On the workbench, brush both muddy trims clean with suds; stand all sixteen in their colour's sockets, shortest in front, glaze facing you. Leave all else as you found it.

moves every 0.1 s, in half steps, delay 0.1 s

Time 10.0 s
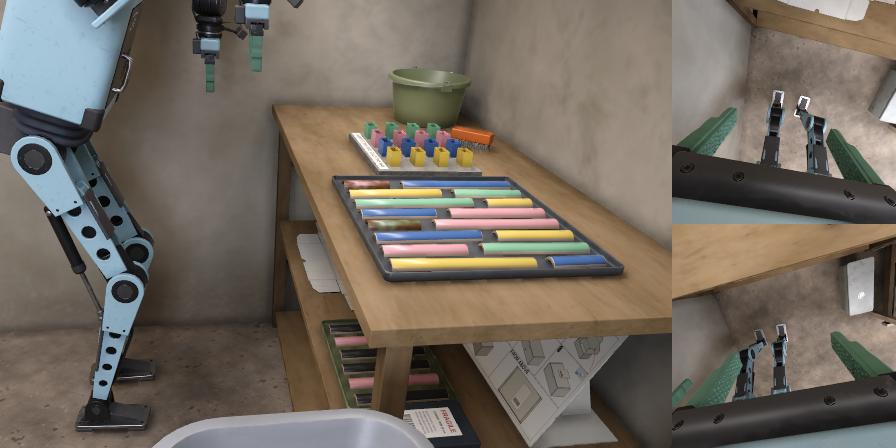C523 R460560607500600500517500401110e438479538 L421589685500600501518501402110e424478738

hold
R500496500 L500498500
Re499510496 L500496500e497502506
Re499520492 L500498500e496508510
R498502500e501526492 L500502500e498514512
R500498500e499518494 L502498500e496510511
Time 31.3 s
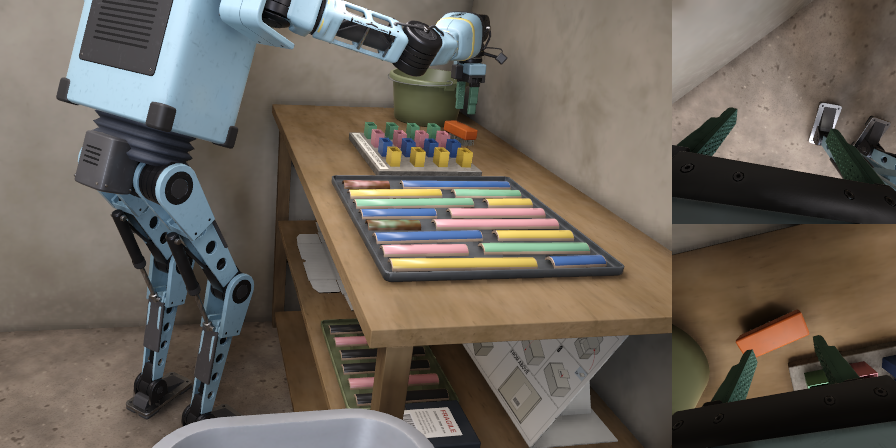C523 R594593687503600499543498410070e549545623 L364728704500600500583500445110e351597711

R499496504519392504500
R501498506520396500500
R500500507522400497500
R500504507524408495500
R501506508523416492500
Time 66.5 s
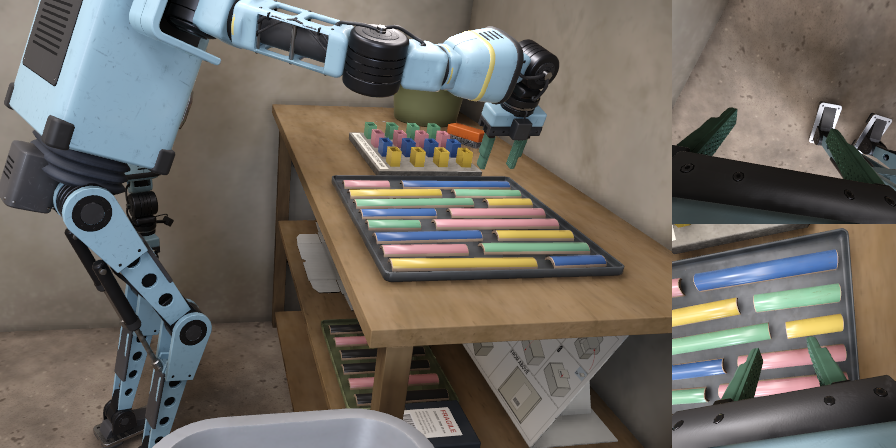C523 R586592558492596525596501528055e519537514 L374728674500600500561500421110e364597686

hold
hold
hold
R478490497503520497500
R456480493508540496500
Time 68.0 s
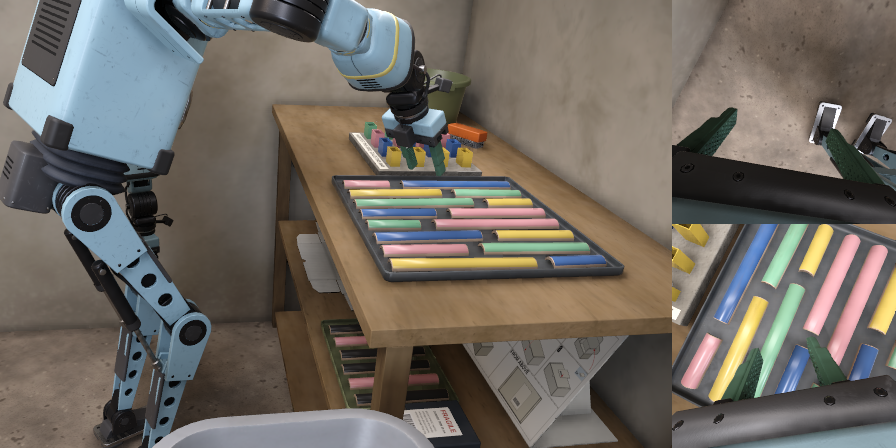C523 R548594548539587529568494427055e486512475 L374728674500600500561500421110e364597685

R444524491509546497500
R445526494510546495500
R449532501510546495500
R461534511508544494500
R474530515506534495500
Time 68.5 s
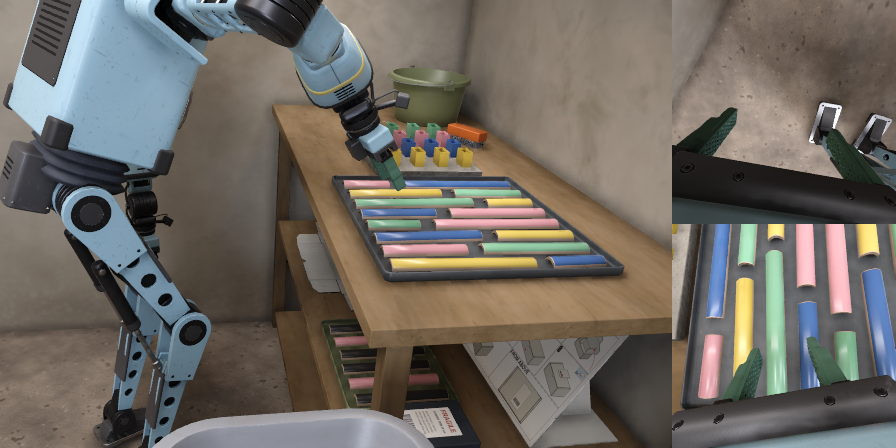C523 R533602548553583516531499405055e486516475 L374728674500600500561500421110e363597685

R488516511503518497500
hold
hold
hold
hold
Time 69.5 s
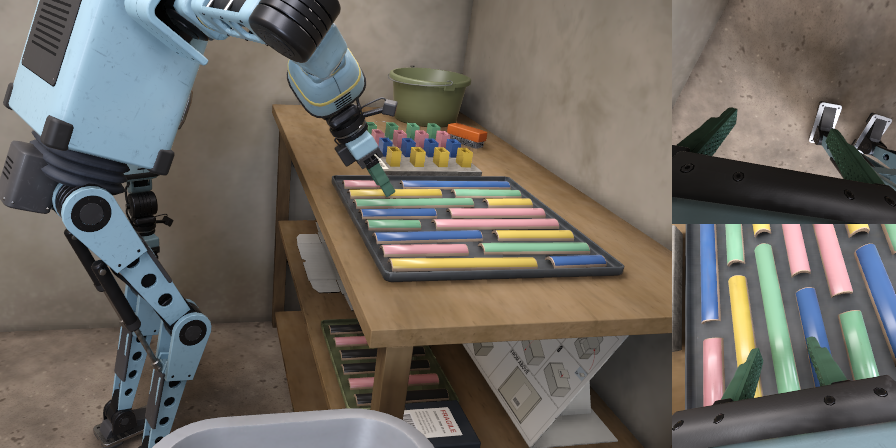C523 R532604549555582513524500403055e488519476 L374728674500600500561500421110e364597685

R530506511502500501486
R558514522
R569516526
R566516525
R557520520
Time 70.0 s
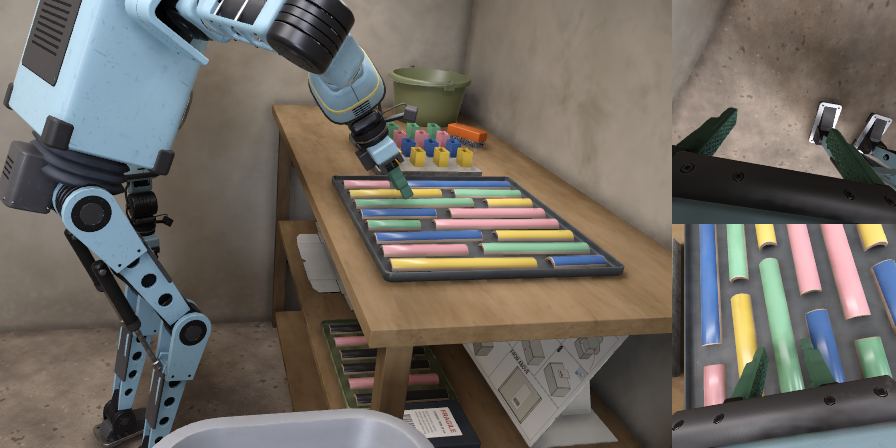C523 R546607554555582514524501403041e495525481 L374728674500600500561500421110e364597685

R546524512
R527522506
R508518500
R498512499
R498504499
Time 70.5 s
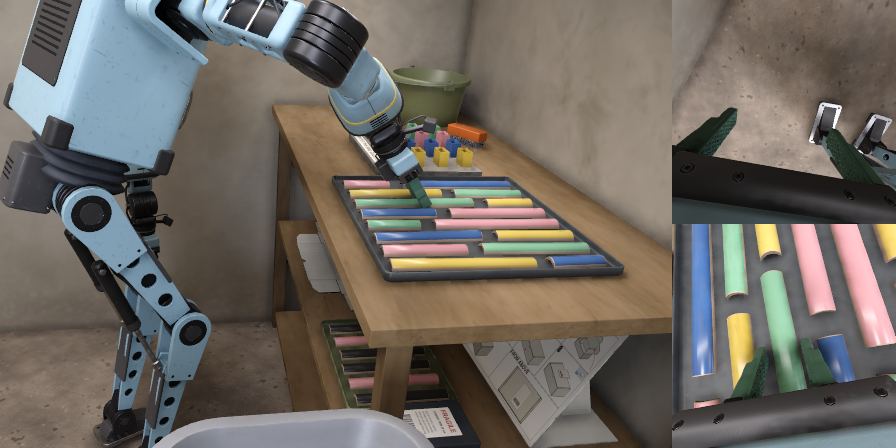C523 R552613556555582514524500403041e499529485 L374728674500600500561500421110e364597685

hold
hold
R500500500499498502460
hold
R500500500500500500500
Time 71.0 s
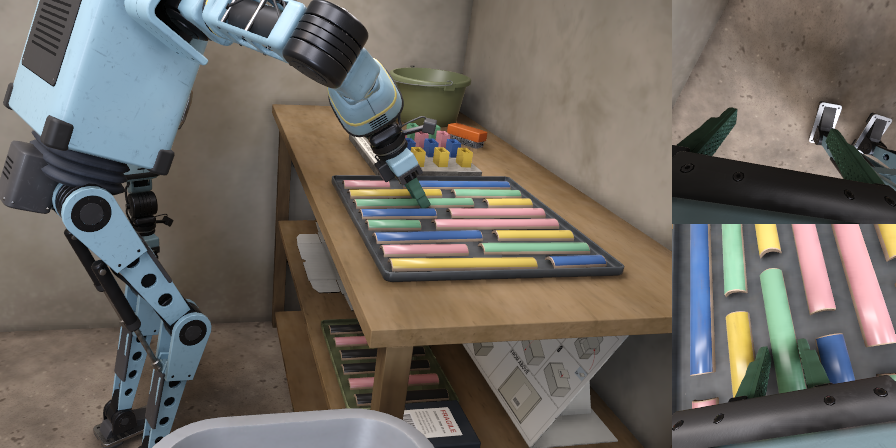C523 R552613556554583514525500403031e499529485 L374728674500600500561500421110e364597685

hold
R501484504494496498500
R503454511487486496500
R506430535471468493500
R512424569453450490500
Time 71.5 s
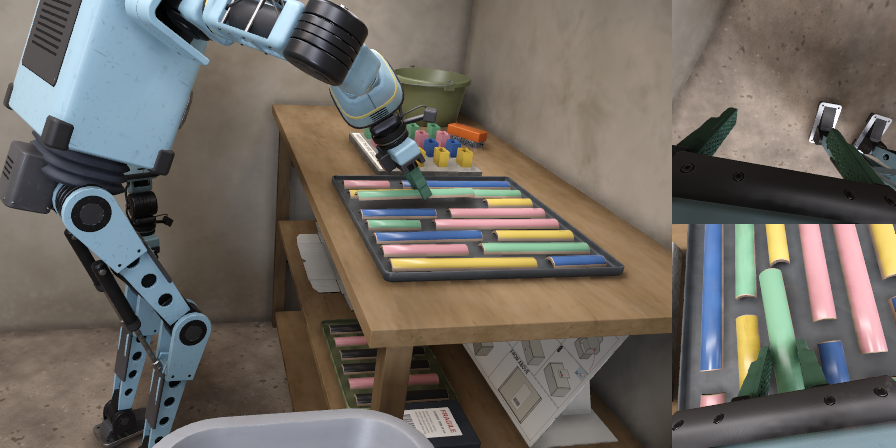C523 R553604560556582511536488408031e500528485 L374728674500600500561500421110e363597685

R518430598441440488500
R521438609439436487500e573534596
R523444614439436487500e572522610
R523448616438434485500e566512619
R520454617437434487500
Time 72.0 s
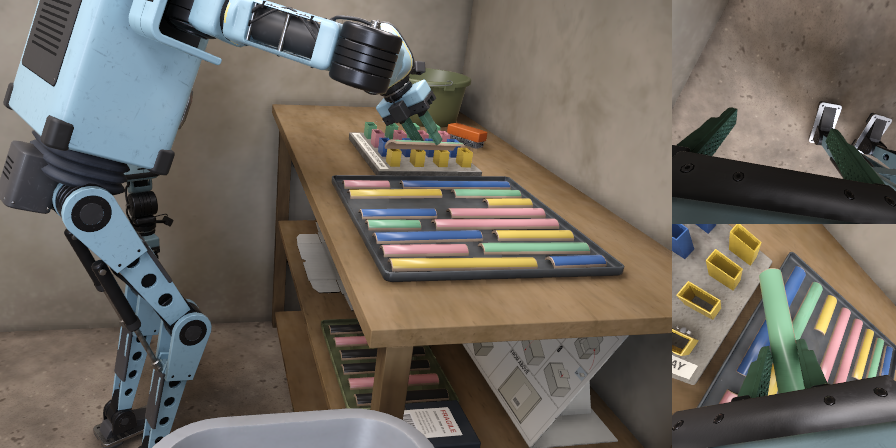C523 R558587589563578500572441464031e518536511 L374728674500600500561500421110e363597685

R522456618437434487500
R523458620438434485500
R523460622438432485500e523472616
R523462622437432487500e512464615
R524466625439432487500e503464612
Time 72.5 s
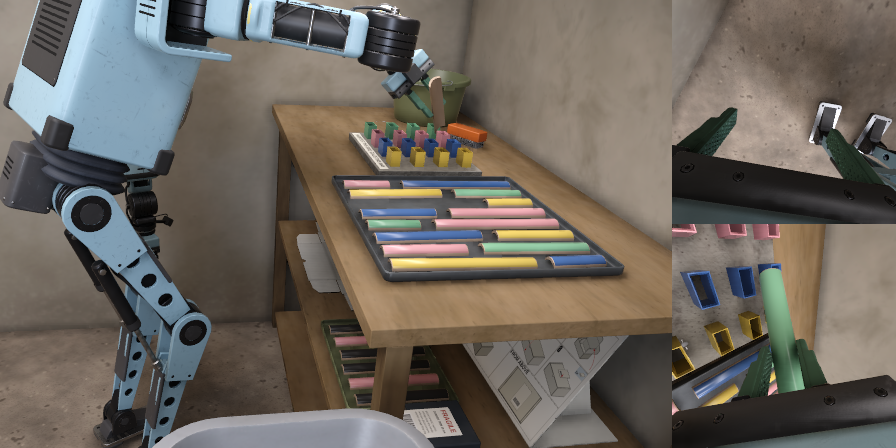C523 R564575622574567499559436549031e526530545 L374728674500600500561500421110e364597685

R523472627440432485500e495466610
R523474627440434485500e486468605
R523478627440434485500e478472604
R523486629442434486500e470478604
R520500611447442490500
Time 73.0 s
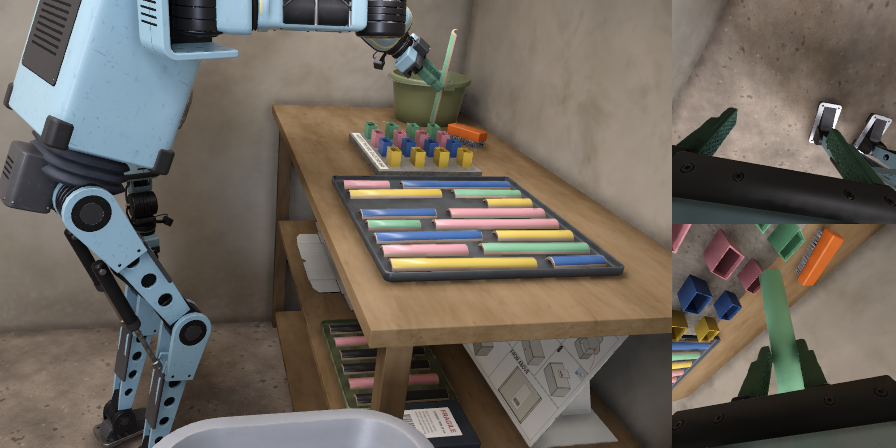C523 R571569657580559510504477597031e521522575 L374728674500600500561500421110e364597685

R516512583459452491500
R512514548475468494500
R505512516489486496500
R501506503498496499500
hold
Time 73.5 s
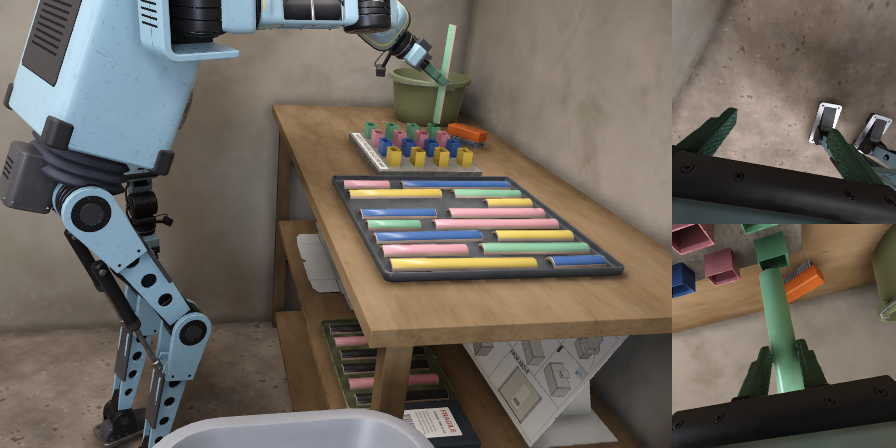C523 R573571670580558517479500598031e517523585 L374728674500600500561500421110e363597686

hold
hold
hold
hold
hold
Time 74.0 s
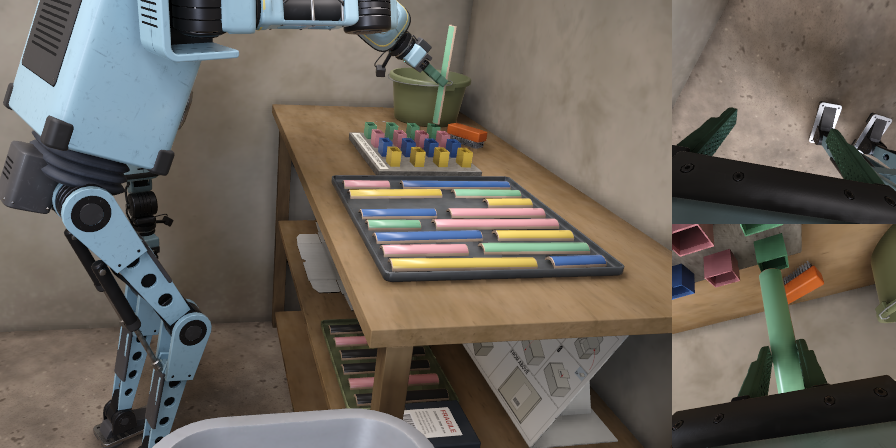C523 R573571670580558517479500598031e517523585 L374728674500600500561500421110e363597686

R498500508
R496500513501498498500
R495506511
R499516502
R501526498
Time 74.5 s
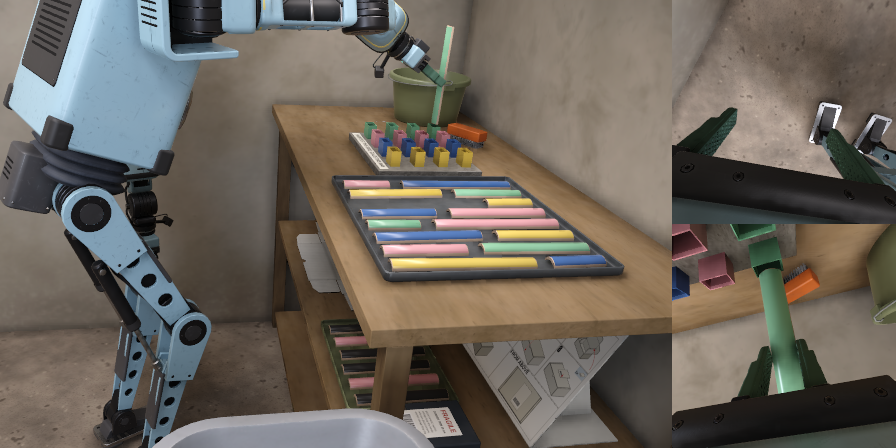C523 R572573672580557518478500598031e516524587 L374728674500600500561500421110e363597686

R500536500
R500540500
R500540500
R500524500
hold
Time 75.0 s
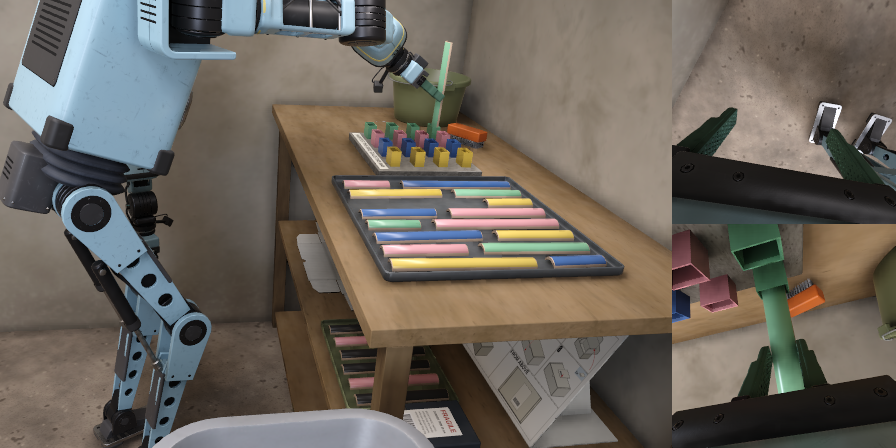C523 R572582672580557518478500598031e515530588 L374728674500600500561500421110e363598686

hold
hold
hold
R500498500
hold
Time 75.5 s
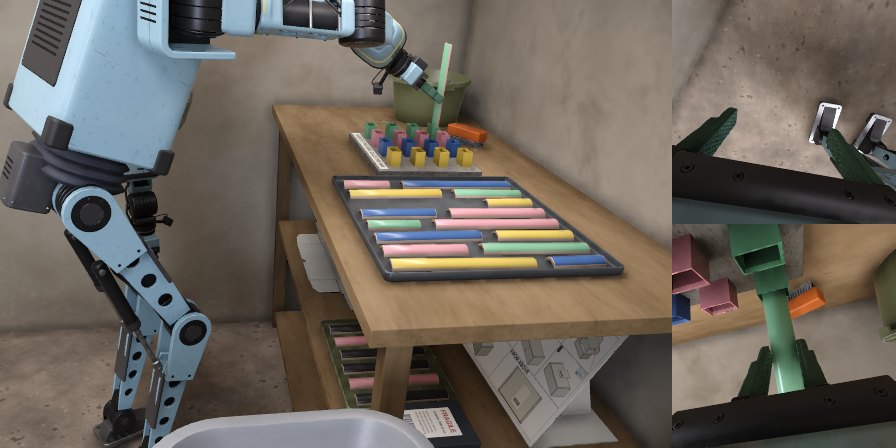C523 R572582672580557518478500598031e515530588 L374728674500600500561500421110e363597686

hold
R500498500500500500510
hold
hold
hold
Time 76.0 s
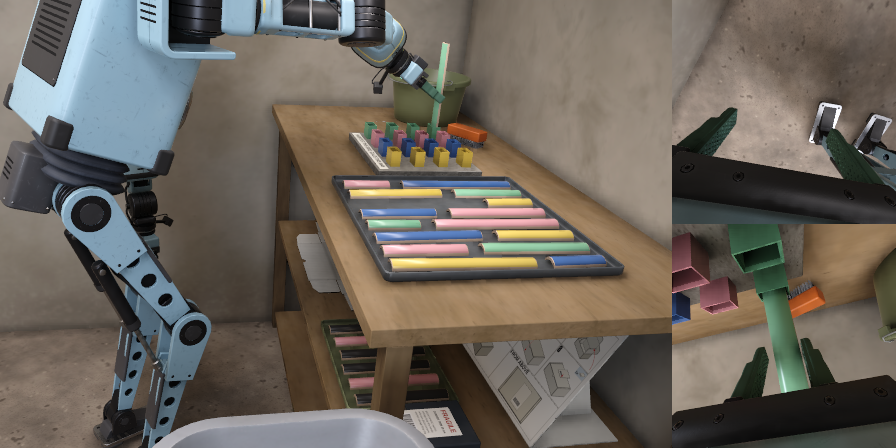C523 R572582672580557518478500598041e515529588 L374728674500600500561500421110e363597686

R484496497
R457488491
R449486461512514502500e520480462
R463492415534536506500
R484502384547552510500
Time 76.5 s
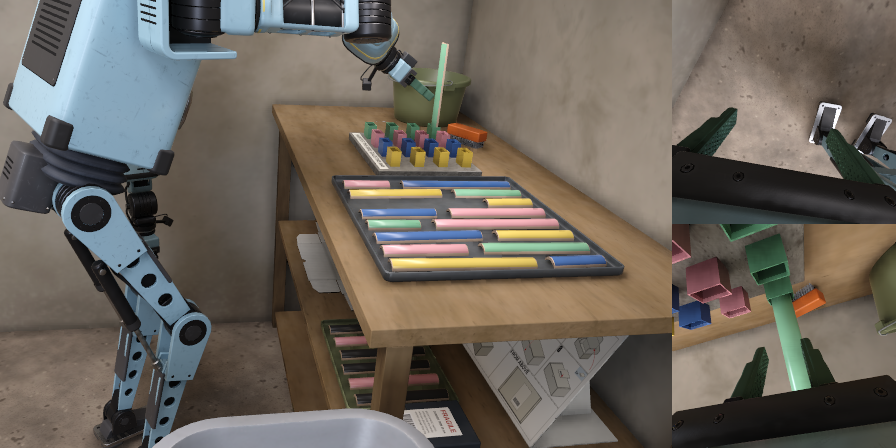C523 R563579662581557515490488599041e520527579 L374728674500600500561500421110e363597685

R497510374551556512500
R504512373553556510500
R506514372553556510500
R509516371551556512500e509518390
R512518374553556512500e501518389
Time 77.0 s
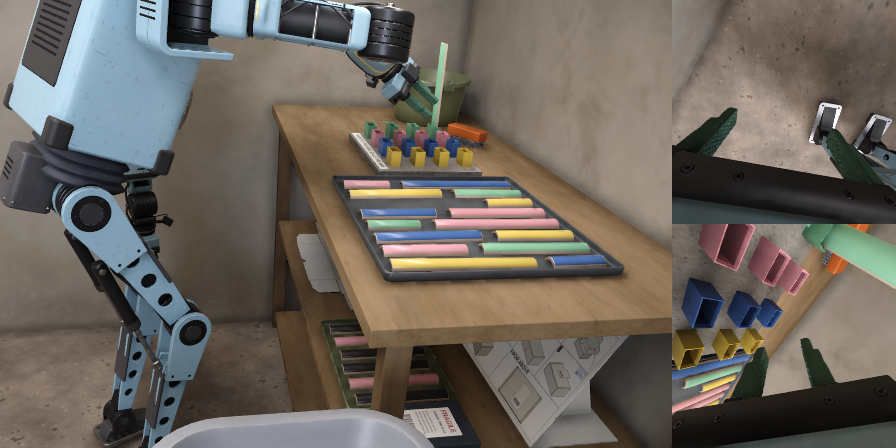C523 R564582628579562503541444573041e526532550 L374728674500600500561500421110e363597685

R511518376553556510500e493518389
R511522376553556510500e484516388
R513518378553558510500e478508390
R511522378553558512500
R510522380553556512500
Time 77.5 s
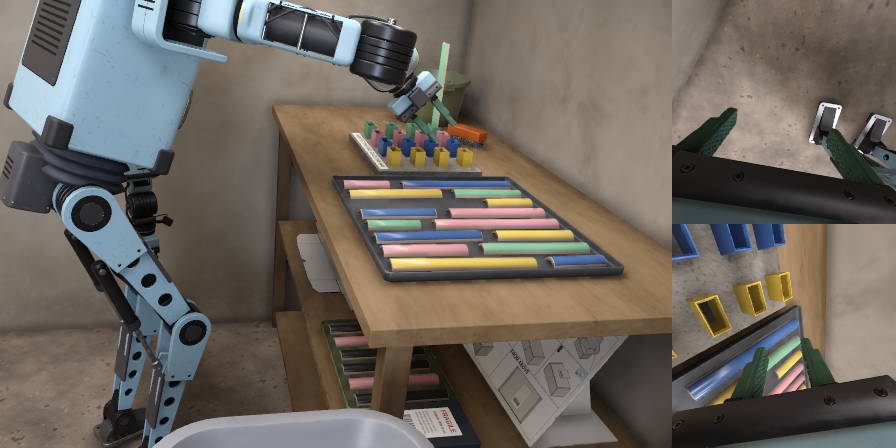C523 R567588594571571497571429506041e521536519 L374728674500600500561500421110e364597685

R511522382553556510500
R511522382555556511500
R511524382555556511500
R511526382553554510500
R513528385551554510500
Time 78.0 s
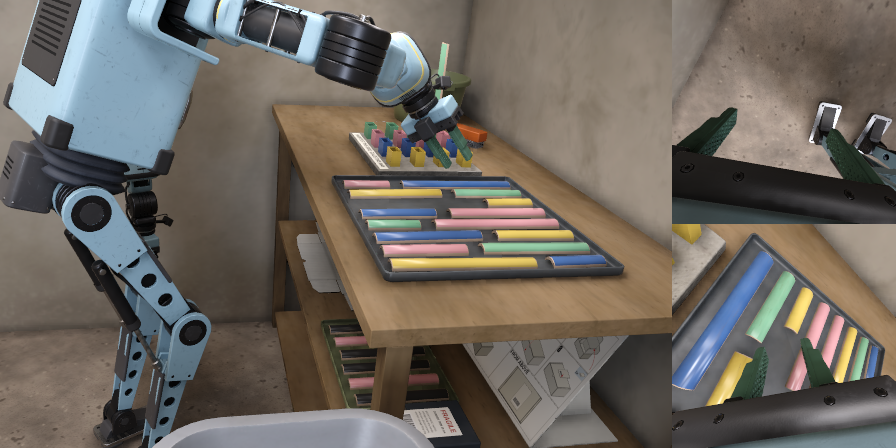C523 R571595561562579501562453437041e506531492 L374728674500600500561500421110e364597685

R510530388551554510500
R507534391553554510500
R504536407549548511500
R498536439539540508500
R495528469526528504500
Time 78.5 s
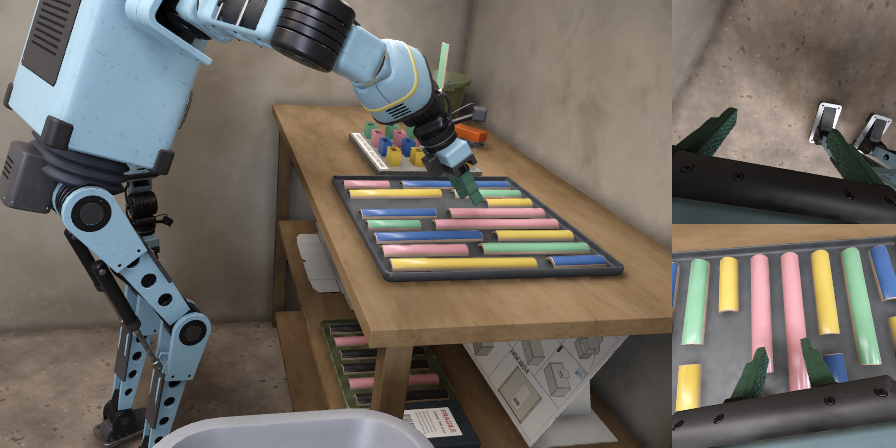C523 R572605535556582510525495403041e493522480 L374728674500600500561500421110e364597685

R497514489
R499504497502502501500
R500500500
hold
hold
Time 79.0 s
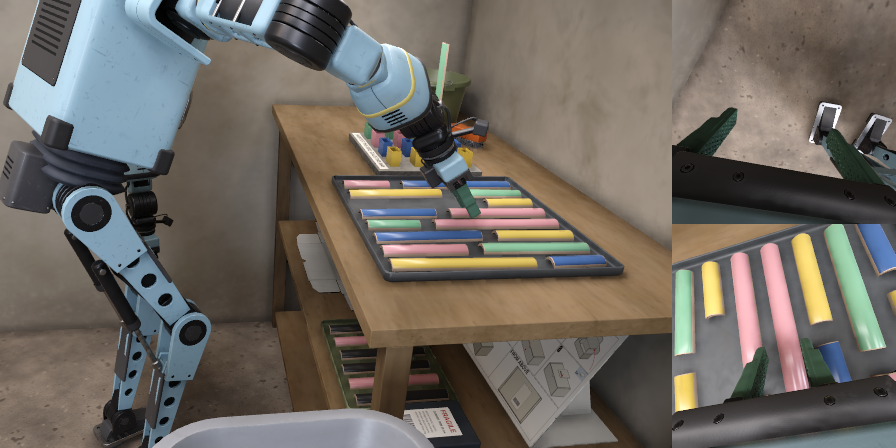C523 R572606533556582512520500402041e493522479 L374728674500600500561500421110e364597685

R526502504
R552506508
R562510509499498502500
R560510508
R550514507
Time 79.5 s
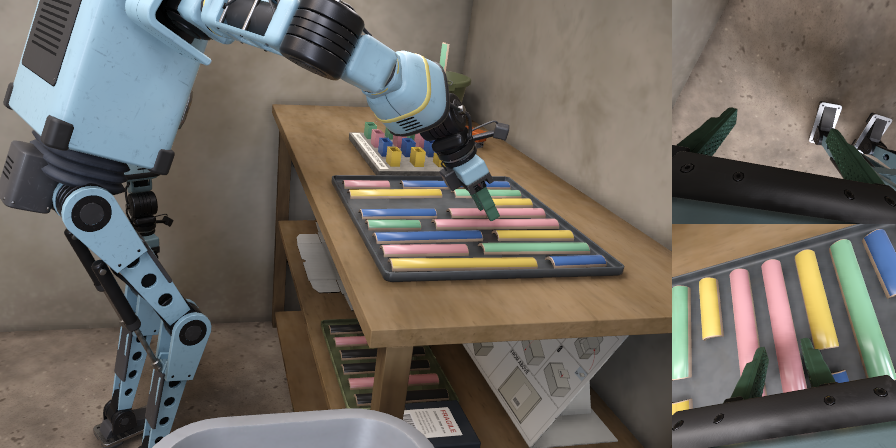C523 R584608535555583512521500402041e499527485 L374728674500600500561500421110e364597685

R539522508
R524524505
R508520502
R501510498
hold
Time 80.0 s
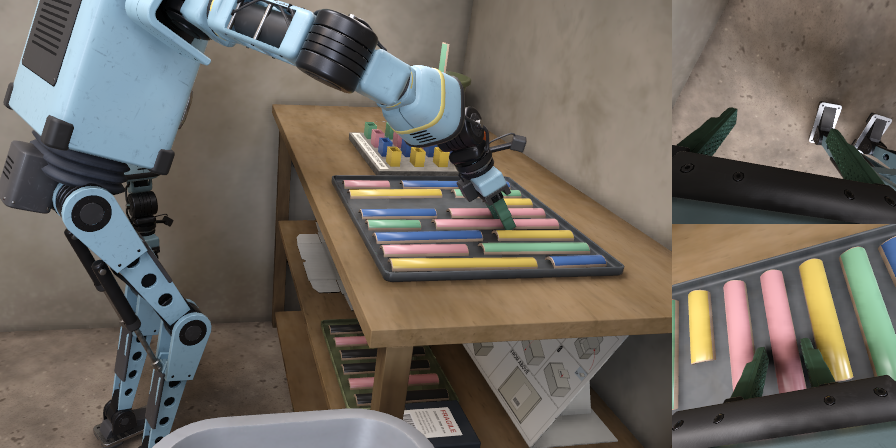C523 R590613536555583512521500402041e503531489 L374728674500600500561500421110e364597685

hold
R500502500500500500460
hold
hold
hold
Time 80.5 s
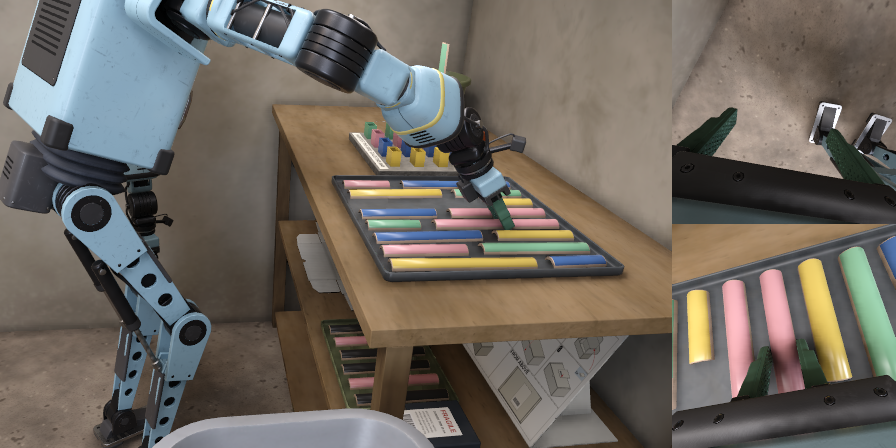C523 R590613536555582512521500402031e503531489 L374728674500600500561500421110e364597685

R498486506496496499500
R497458510488488498500
R497434530475474494500
R491428562459456491500
R487432588447444490500e525498527
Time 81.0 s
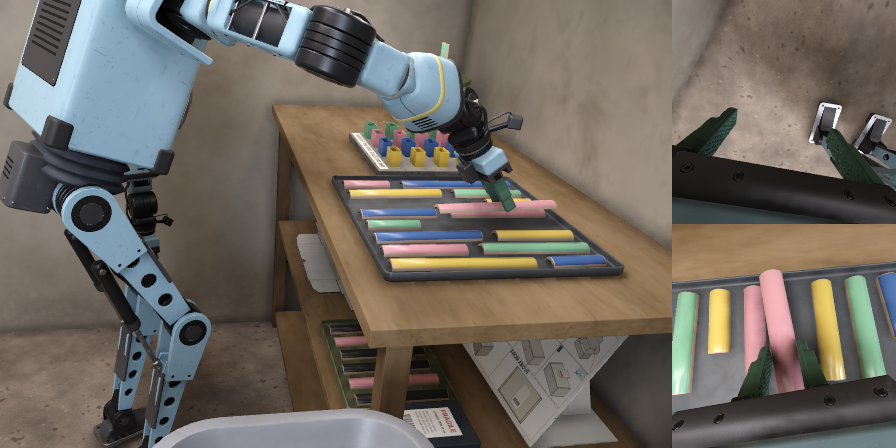C523 R588601543557582507540480410031e504530489 L374728674500600500561500421110e364597685

R488438599443442489500
R489444603445442489500
R486454605445442489500
R488454607443442489500
R489456610441440488500e545502577
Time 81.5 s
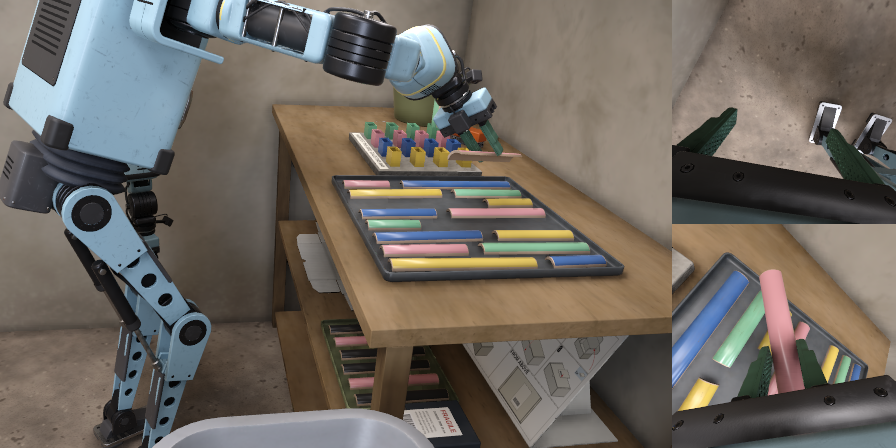C523 R585586572565576498571438467031e514532504 L374728674500600500561500421110e364597685

R488460612443438489500e542494580
R488460613443440489500e537492583
R488462613443440487500e533490590
R487466615443440489500e527486590
R489468616443440489500e522482593
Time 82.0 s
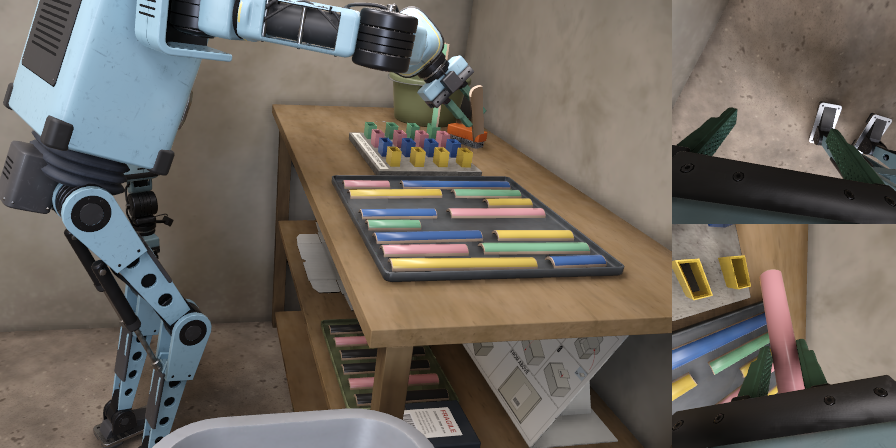C523 R581575603575566499560433545031e524529527 L374728674500600500561500421110e364597685

R489470618443438487500e516478591
R487474617443440487500e510476595
R486476619445440489500e504474595
R487482622445442489500e496476593
R489490618445442489500e490476593
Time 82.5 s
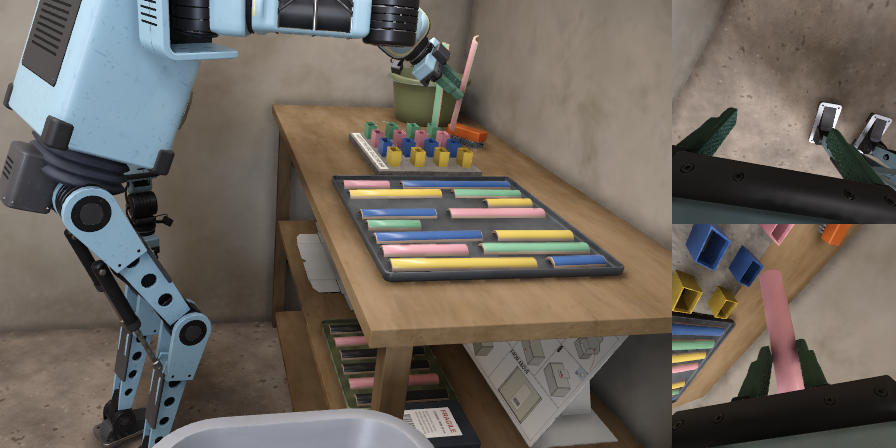C523 R578568636580559509511469594031e526523554 L374728674500600500561500421110e363597685

R489502601451448489500
R493510575463458491500
R496514545476472495500
R499508516490488499500
hold
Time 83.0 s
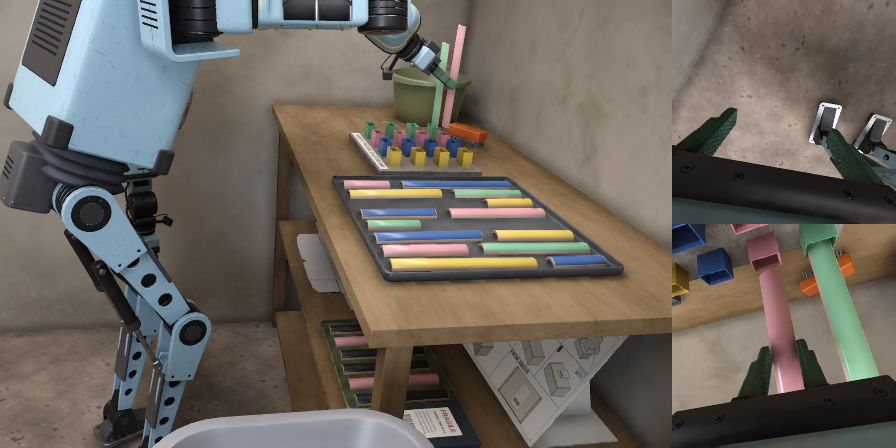C523 R576570654580558518478500598031e524521568 L374728674500600500561500421110e364597685

hold
hold
R501514498
R503528499498502499500
R503536499
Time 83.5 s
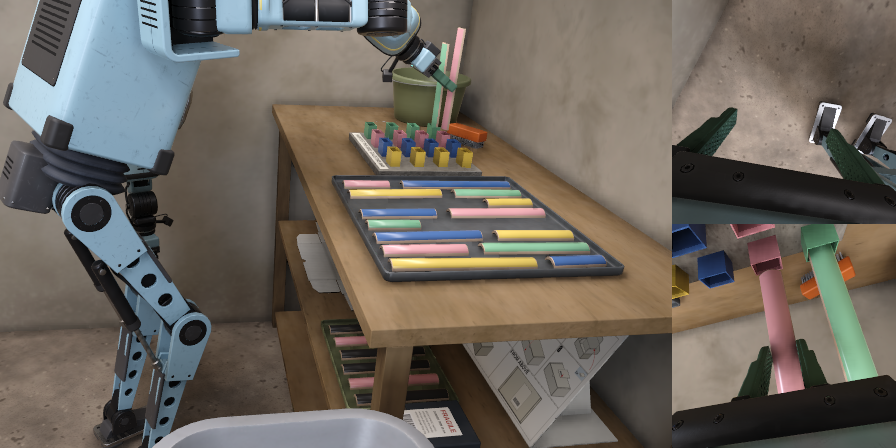C523 R576573653580558517479500598031e523523569 L374728674500600500561500421110e363597685

R500538500
R500542500
R500538500
R501524498
hold
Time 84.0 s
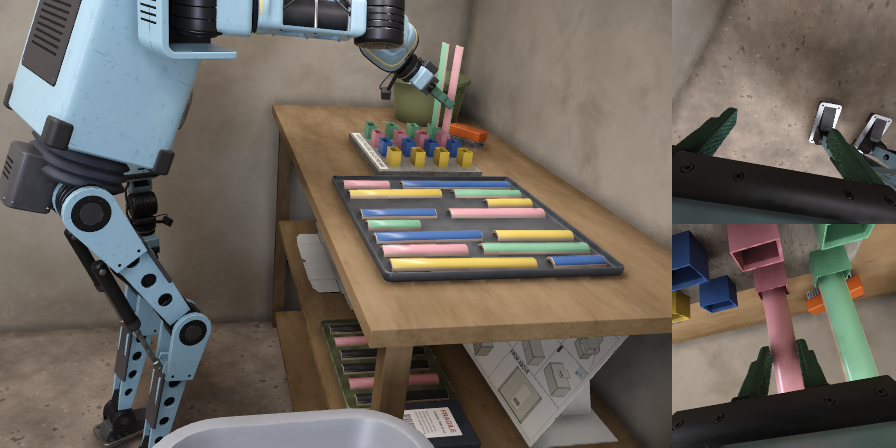C523 R576582653580558517479501598031e523528570 L374728674500600500561500421110e363597685

hold
R500500500500500500510
hold
hold
hold
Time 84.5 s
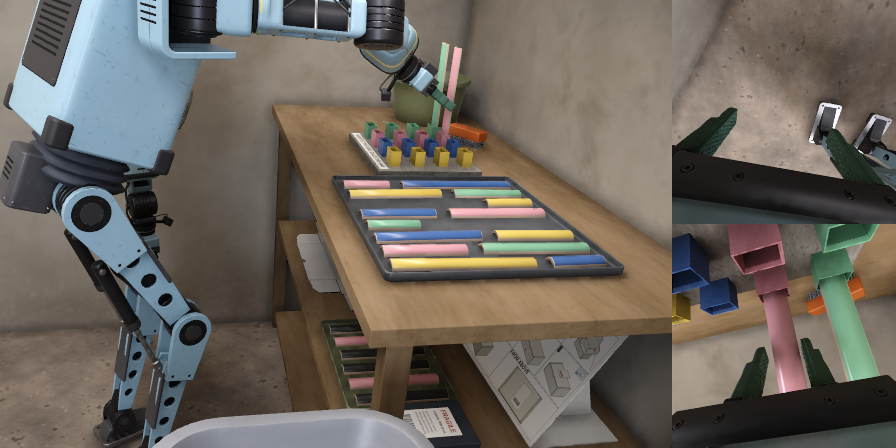C523 R576582653580558517479501598041e523528570 L374728674500600500561500421110e364597685

R494500498
R471492493502502501500
R448484484508510500500
R450486459532532506500
R463496436553556510500e509514457
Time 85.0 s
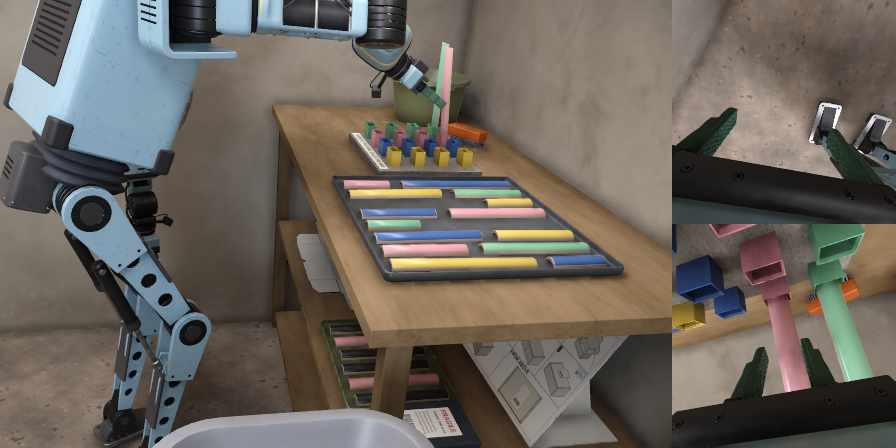C523 R568580649580558515490489599041e524528565 L374728674500600500561500421110e363597685

R478506422563568513500e508522446
R488512419565570514500e507530444
R493516416565570514500e505534437
R496518417565570512500e501534435
R498518420565570512500e497532436
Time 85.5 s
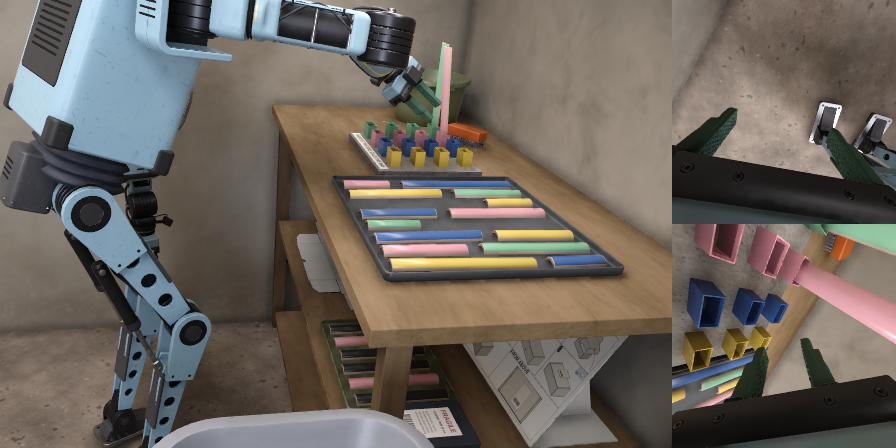C523 R564583627577564501551438561041e526535549 L374728674500600500561500421110e363598686

R497522422565568514500e494528433
R499524422565568514500
R498526424565568512500
R498528426565568512500
R499530429565568512500
